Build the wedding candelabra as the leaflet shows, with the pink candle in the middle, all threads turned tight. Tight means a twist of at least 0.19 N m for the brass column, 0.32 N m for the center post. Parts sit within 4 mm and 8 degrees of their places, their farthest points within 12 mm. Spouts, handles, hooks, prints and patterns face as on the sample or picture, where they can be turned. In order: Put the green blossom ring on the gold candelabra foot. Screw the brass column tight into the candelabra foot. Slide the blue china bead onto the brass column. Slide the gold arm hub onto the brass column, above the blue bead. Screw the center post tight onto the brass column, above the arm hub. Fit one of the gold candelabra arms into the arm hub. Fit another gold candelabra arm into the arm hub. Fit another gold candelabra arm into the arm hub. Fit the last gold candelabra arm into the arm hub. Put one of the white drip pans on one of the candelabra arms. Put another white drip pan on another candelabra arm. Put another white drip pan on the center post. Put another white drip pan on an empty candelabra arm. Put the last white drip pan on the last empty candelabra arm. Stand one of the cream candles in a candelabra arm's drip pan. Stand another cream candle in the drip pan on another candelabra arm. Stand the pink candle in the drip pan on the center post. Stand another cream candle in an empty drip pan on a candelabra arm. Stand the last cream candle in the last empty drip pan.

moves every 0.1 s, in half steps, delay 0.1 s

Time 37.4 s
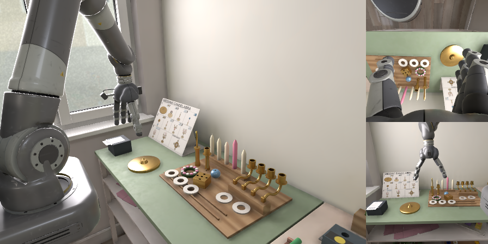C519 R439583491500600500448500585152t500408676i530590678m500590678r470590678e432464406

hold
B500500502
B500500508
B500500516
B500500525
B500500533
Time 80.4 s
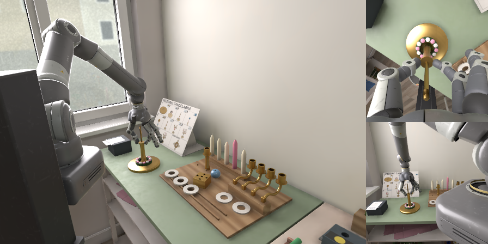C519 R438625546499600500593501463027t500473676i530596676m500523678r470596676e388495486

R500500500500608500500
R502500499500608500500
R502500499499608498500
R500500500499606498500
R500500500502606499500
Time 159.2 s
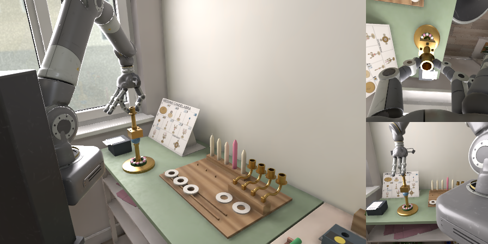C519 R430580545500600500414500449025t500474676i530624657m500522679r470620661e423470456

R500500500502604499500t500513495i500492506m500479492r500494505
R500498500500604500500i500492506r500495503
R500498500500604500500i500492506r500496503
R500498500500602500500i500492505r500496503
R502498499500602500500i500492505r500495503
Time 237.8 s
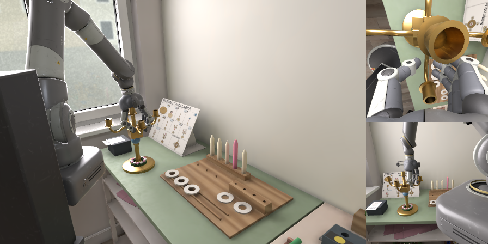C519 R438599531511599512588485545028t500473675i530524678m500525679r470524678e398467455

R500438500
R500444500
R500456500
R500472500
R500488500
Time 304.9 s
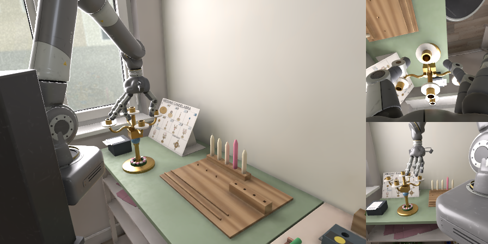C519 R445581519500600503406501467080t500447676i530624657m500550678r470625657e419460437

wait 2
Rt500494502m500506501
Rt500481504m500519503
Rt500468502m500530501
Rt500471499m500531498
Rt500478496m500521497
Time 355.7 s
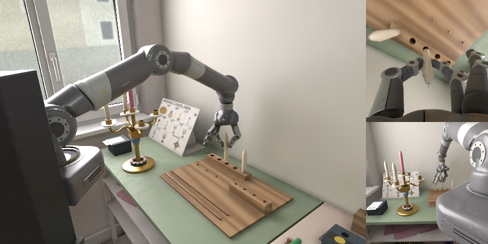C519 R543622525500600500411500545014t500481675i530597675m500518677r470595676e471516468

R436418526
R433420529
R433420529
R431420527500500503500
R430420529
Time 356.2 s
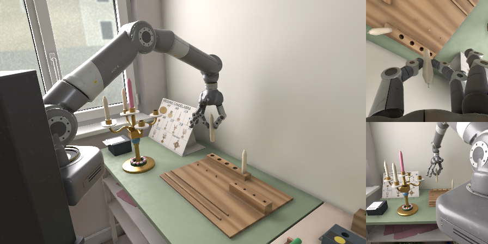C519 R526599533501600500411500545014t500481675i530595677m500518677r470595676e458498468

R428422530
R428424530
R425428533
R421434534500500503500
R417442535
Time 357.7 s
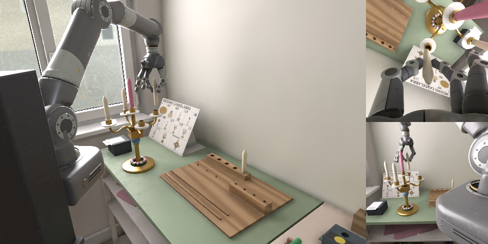C519 R459561561498600501411498545014t500481675i530595677m500518677r470595676e424478469

R503508500
hold
hold
hold
R499508498500500503500
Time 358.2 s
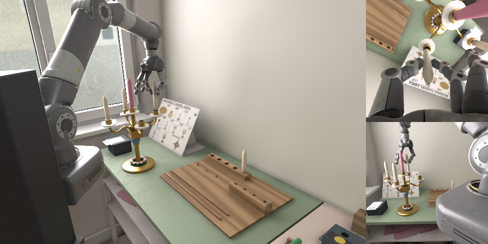C519 R458563561498600502411497545014t500481675i530595677m500518677r470595676e424479469

R497516497498500504500
R499516498
R500512500
R499510498501500502500
R500510500
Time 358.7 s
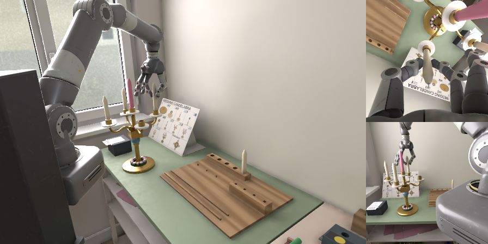C519 R458567561496600501411496545014t500481675i530595677m500518677r470595676e425480470

hold
hold
hold
R499510498
R500520500
R500526500
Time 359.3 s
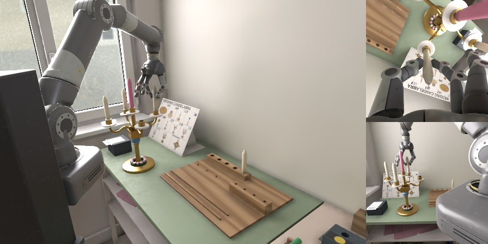C519 R458568561495600501411495545014t500481675i530595677m500518677r470595676e425480470

R500532500
R500536500
R500540500
R500540500
R502538499
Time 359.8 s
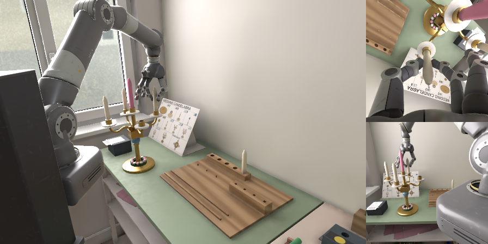C519 R458572561495600502411495545014t500481675i530595677m500518677r470595676e426480470

R502530499
hold
hold
hold
R500512500
R500504500t500522490m500465482
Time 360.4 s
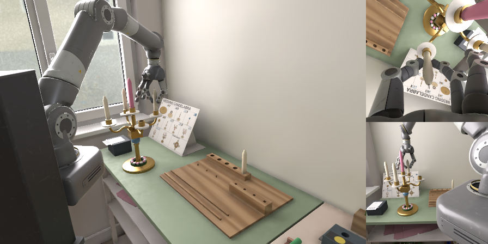C519 R458574561495600502411495545013t500481674i530595677m500518677r470595676e426481471

Rt500508497m500487495
R502504499t500499500m500501500
Rt500498500m500501500
Rt500497500m500502500
Rt500496500m500502500
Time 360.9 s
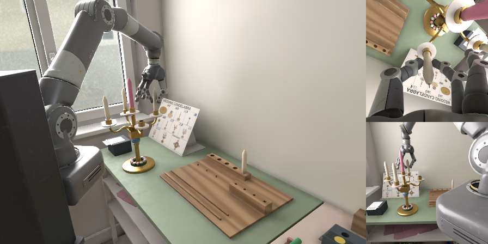C519 R458574560495600501411495545018t500480675i530595677m500521678r470595676e426481471

Rt500489500i500515492m500509500r500514493
Rt500491501i500520488m500510500r500517491
Rt500493501i500520487m500506500r500516490
Ri500516489r500516489
Ri500511492r500513490
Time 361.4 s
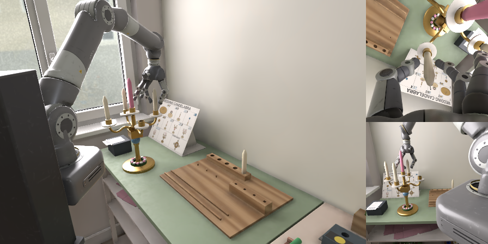C519 R458574560495600501411495545037t500470675i530612666m500530678r470610668e426481471

Ri500507495r500509493
Rt500499500r500503497
Ri500501499r500504496
Rr500503497
R500496500i500502498r500504496
R500478500
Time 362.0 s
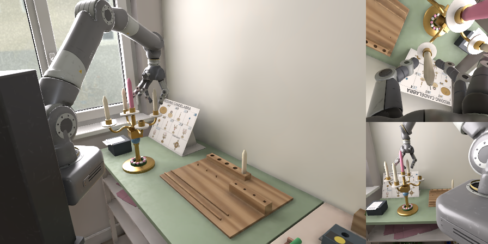C519 R458574560495600501411495545039t500468676i530623659m500530678r470622660e426481471

R500456500
R500432500i500503497r500503497
R502416499
R508412493
R521420487499502498500
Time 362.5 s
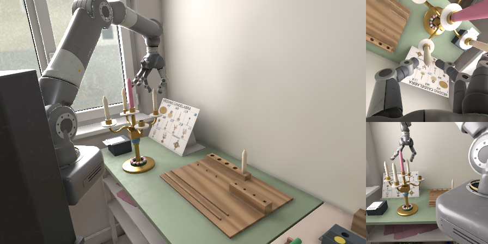C519 R459558560495600502411495545039t500468676i530622659m500530678r470621660e425479468

R552446471499504498500
R582474454497506500500r500503497
R596494443498506501500
R596506443500506500500
R592518445499506498500r500503497
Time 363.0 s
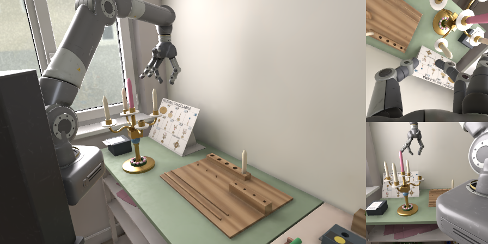C519 R477548549496600501413496549039t500468676i530622659m500530678r470620661e430476464

R589528447499506498500
R589540450500504497500r500503497
R586548450500504497500r500503497
R582554451499506498500r500503497
R579560453499506498500r500507494
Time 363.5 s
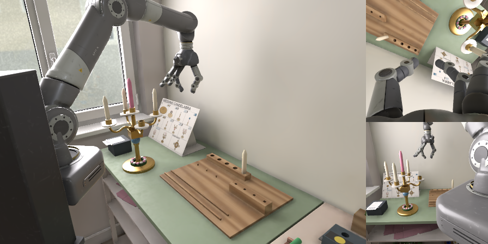C519 R502558535497600501415497553039t500468676i530622659m500530678r470618663e439478460

R578564456500504497500
R577562455500504497500r500507493e534522503
R577562455500504497500r500503497
R578562456500504497500r500502498
R579564453500504497500r500503498
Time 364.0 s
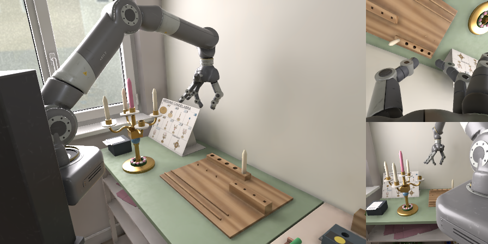C519 R523575523498600500417499556039t500468676i530622659m500530678r470622659e450484460

R577562455500504497500r500504496
R577562455502506499500r500502498
R577564455502506499500
R576566453499504498500
R574564457500504497500
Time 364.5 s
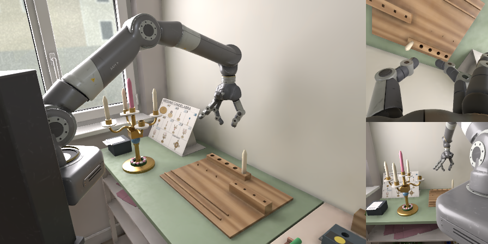C519 R545593510499600500420499560039t500468676i530622659m500530678r470625657e464495459

R568564463500504497500
R559564465500504497500
R540554476
R521536487
R507518496
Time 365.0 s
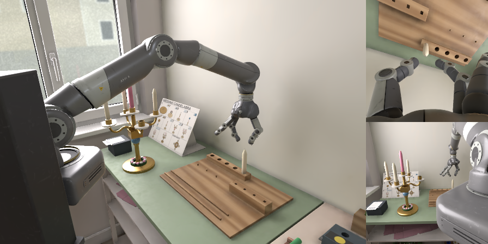C519 R560610501500600500422500563039t500468676i530622659m500530678r470625657e477511457

hold
hold
hold
hold
R500520500
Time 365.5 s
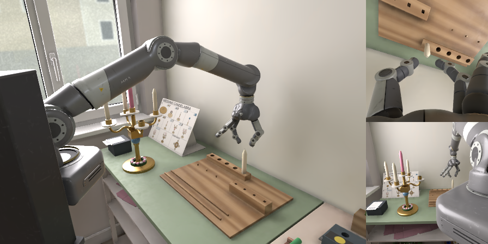C519 R561611501500600500422500563039t500468676i530622659m500530678r470625657e477512457

R499544498
R499568498
R500578500
R500576500
R502560499
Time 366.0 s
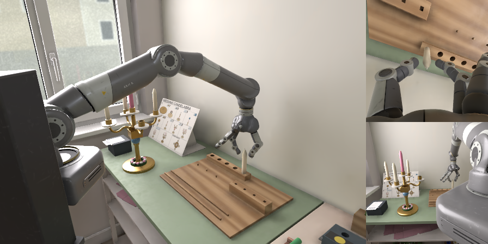C519 R561626501500600500422500563039t500468676i530622659m500530678r470625657e480518458

R502542499
R500528500
R498514501
hold
hold
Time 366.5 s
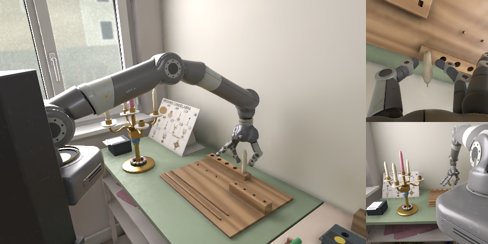C519 R561635501500600500422500563039t500468676i530622659m500530678r470625657e482525459

Rt500504500i500502498m500497500
Rt500505500m500496500
Rm500496500
Rt500505500m500496500
Rt500504500m500496500
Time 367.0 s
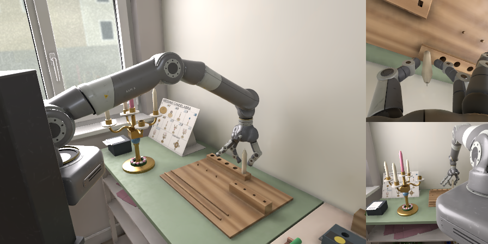C519 R561635501500600500422500563031t500472676i530621660m500526678r470625657e482524459

Rt500504500m500496500
Rt500504500m500496500
Rt500504500m500496500
Rt500504500m500496500
Rt500504500m500496500
R500500500t500505498m500492497r500499501
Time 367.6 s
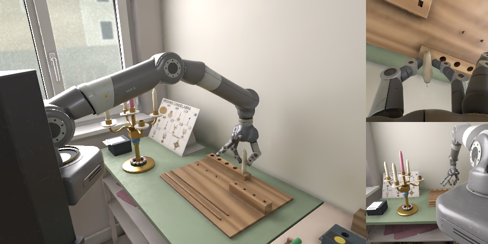C519 R561635501500600500422500563019t500478676i530621660m500521678r470625657e482524459

Rt500516493i500499500m500475488r500494505
Rt500526487i500496503m500460478r500493506
Rt500529485i500493505m500457474r500492506
Ri500495504m500457475r500492506
Ri500497502r500492506
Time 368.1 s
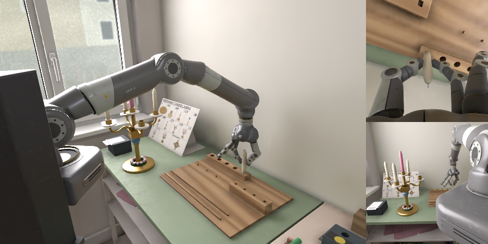C519 R561635501500600500422500563014t500481675i530613667m500518677r470618662e482524459

Ri500499501r500492505
Rr500492505
Ri500497502r500492505
R500496500i500498501r500492505
R500482500r500492505
